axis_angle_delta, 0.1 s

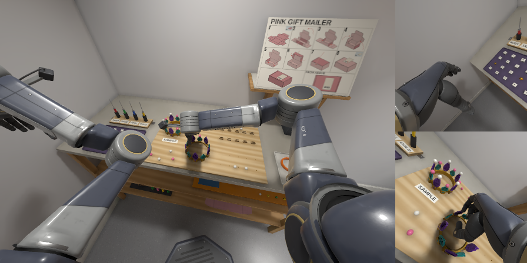R 550 -85 97, 1 0 -100, 97 -25 1, 15, tips 18 26 107, 17 68 108, 6 43 74, -10 40 65, -21 39 59. L 535 403 279, 0 1 -100, -64 -77 0, 96, tips 15 12 123, 21 -106 124, 4 -106 125, -13 -107 122, -28 -104 102. Base. Camera 113 -20 589, 68 -16 -71, -23 -97 0

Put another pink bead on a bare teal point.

right position: -2.7 5.6 -1.3; rotation: -0.03 -0.09 -1.00 4.5; gripper: 1.5; thumb: 0.0 0.0 0.0; index: 0.0 0.1 0.0; middle: 0.0 0.0 0.0; ring: 0.0 0.0 0.1; little: 0.0 0.0 0.0
left position: 0.0 0.1 0.0
base: 0.0 0.0 0.0
